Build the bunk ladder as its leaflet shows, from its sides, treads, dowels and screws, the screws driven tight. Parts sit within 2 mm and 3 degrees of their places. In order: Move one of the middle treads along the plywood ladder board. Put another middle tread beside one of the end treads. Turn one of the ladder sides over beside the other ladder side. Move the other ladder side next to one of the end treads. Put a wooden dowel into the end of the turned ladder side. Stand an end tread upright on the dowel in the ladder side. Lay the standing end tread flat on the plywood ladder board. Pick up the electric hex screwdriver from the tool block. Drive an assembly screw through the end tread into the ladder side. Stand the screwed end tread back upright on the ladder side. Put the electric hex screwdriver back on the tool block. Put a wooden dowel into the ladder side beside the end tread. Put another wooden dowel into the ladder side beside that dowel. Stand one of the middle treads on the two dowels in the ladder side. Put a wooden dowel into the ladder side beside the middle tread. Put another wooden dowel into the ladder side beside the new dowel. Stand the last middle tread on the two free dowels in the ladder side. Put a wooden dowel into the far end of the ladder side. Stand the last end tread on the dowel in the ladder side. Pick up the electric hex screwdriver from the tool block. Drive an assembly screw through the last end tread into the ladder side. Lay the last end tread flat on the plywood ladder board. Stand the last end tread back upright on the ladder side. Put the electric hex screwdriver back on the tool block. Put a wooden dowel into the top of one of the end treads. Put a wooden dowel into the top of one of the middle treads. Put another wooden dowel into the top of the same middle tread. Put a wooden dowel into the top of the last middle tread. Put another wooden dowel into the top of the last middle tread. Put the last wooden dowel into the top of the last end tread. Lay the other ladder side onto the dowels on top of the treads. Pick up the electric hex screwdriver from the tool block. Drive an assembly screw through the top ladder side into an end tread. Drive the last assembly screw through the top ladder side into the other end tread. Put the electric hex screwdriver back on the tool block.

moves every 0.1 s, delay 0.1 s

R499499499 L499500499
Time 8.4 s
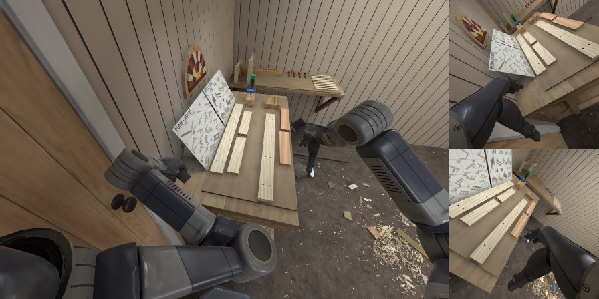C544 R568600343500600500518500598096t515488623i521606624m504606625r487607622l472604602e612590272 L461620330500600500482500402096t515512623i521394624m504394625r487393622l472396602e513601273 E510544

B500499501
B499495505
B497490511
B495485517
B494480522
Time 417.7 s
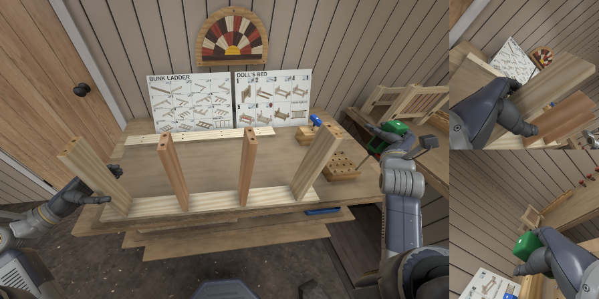C546 R631586361488502599599498512017t512513628i524548612m505541615r488547616l463584609e592628244 L422601314598501518518505402084t515503624i521403625m504404626r488403621l472403606e429637233 E496545

hold
Lt500498500i500501500r500502500
Lt500494500i500505500m500505500r500506500l501504502
L501499499
Lt500494500i500505500r500506500
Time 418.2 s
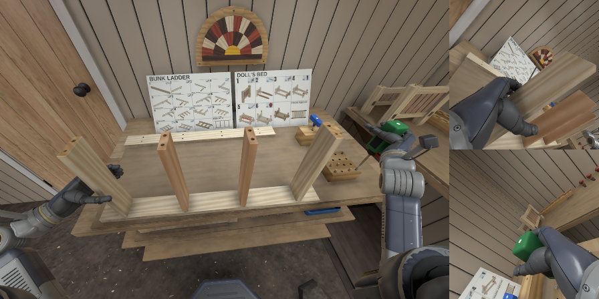C546 R631586361488502599599498512017t512513628i524548612m505541615r488547616l463584609e592628244 L422601314598501518518505402078t515499624i521406625m504406626r488407621l472405607e429637233 E496545

Lt500495500i500505500m500505500r500506500l500503501
Lt500495500i500505500m500505500r500506500l500505501
Lt500495500i500505500m500505500r500506500l500508501
Lt500495500i500505500m500505500r500505500l500507501
Lt500495500i500505500m500505500r500505500l500506500
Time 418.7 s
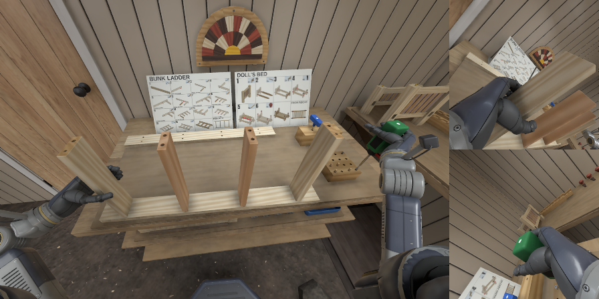C546 R631586361488502599599498512017t512513628i524548612m505541615r488547616l463584609e592628244 L422601314598501518518505402062t515491624i521415625m504414626r488417621l473415609e429637233 E496545

Lt500495500i500505500m500505500r500505500l500505500
Lt500496500i500505500m500505500r500505500l499500500
Lt500496500i500505500m499505500r500505500l500499500
Lt500496500i500505500m499505500r500505500
Lt500496500i500499500m500505500r500501500
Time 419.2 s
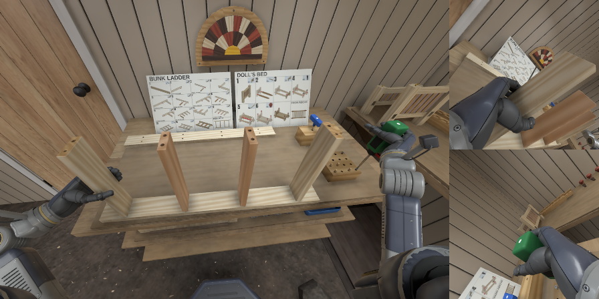C546 R631586361488502599599498512017t512513628i524548612m505541615r488547616l463584609e592628244 L422601314598501518518505402050t515486624i521420625m504421626r488423621l473416609e429637233 E496545

Lt500501500i500499500m500506500r500499500
Lm500506500
Lm500506500
Lm500506500
Lt501486498i500507499m500504498r500501500l500502500
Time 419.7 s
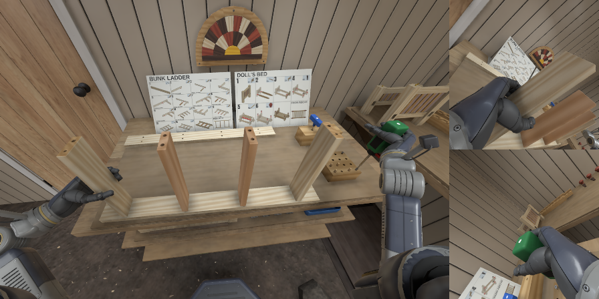C546 R631586360488502599599498512017t512513628i524548612m505541615r488547616l463584609e592628244 L422601314598501518518505402047t515486624i521419625m504429626r488422621l473416609e429637233 E496545

Lt503462490i499520497m500509496r500504500l500503501
Lt506445475i499531492m501515493r500507499l500504501
Lt506445472i499532491m501517493r500508499l500505501
Li500533490m501519493r500509498
Lt505451476
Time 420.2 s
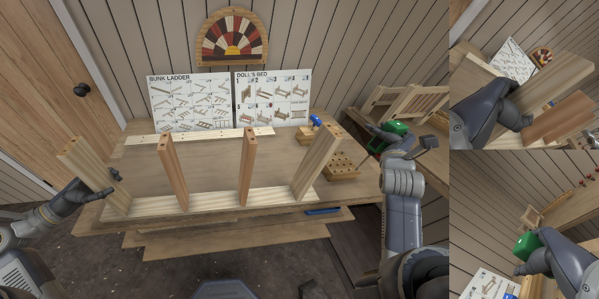C546 R631586361488502599599498512017t512513628i524548612m505541615r488547616l463584609e592628244 L422601314598501518518506402034t516476622i520424624m504431624r488425621l473416609e429637233 E496545

Li500532491
Lt505450475i499531491m501518494r501508499
hold
hold
hold
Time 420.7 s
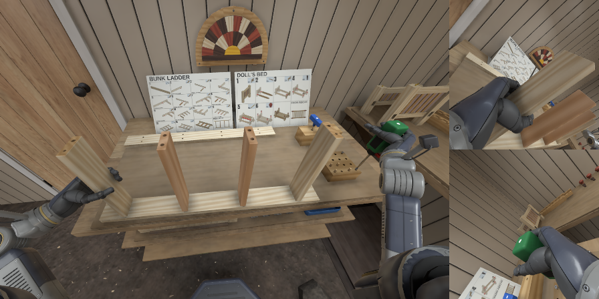C546 R631586361488502599599498512017t512513628i524548612m505541615r488547616l463584609e592628244 L422601314598501518518506402035t517478622i521425624m505432624r488426621l473417609e429637233 E496545

hold
hold
hold
hold
hold
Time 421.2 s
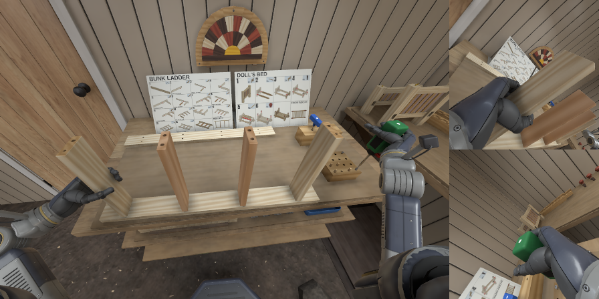C546 R631586361488502599599498512017t512513628i524548612m505541615r488547616l463584609e592628244 L422601314598501518518506402034t517478622i521425624m505432624r488426621l473417609e429637233 E496545

Lt504449476i499530492m500517495r500509498l501505500
hold
hold
Lt504449475m500517494l501506501
L499499499500500500500
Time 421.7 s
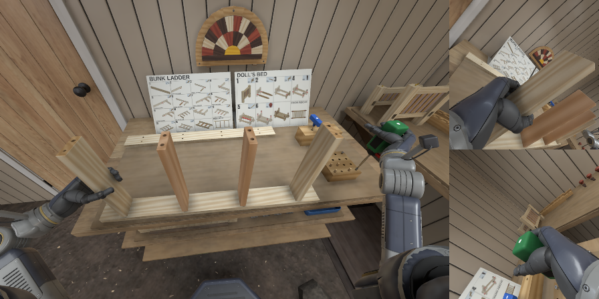C546 R631586361488502599599498512017t512513628i524548612m505541615r488547616l463584609e592628244 L422601314598501518518506402035t516478622i521425624m505432625r488426621l473417609e429637233 E496545

hold
hold
hold
hold
hold
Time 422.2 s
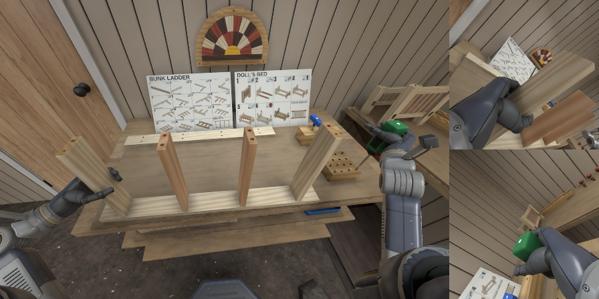C546 R631586361488502599599498512017t512513628i524548612m505541615r488547616l463584609e592628244 L422601314598500518518506402035t516478622i521425624m504432625r488426621l473417609e429637233 E496545

hold
hold
Lt503450476l501505500
hold
hold
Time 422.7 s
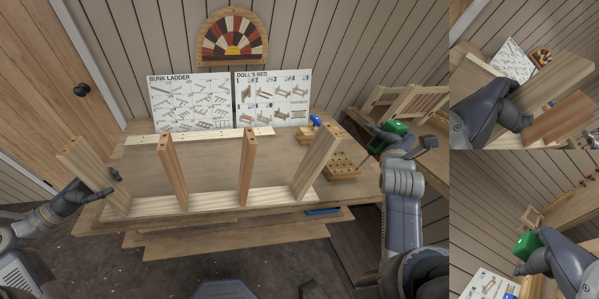C546 R631586361488502599599498512017t512513628i524548612m505541615r488547616l463584609e592628244 L422601314598500518518506402035t516478622i521425624m504432625r488426621l473417609e429637233 E496545

hold
R500500499 L499499503498500500500l501506501
R500496499 L498499507495500500500
R500489500 L498498514490500500500
R500481499e513492502 L497498519487500499500
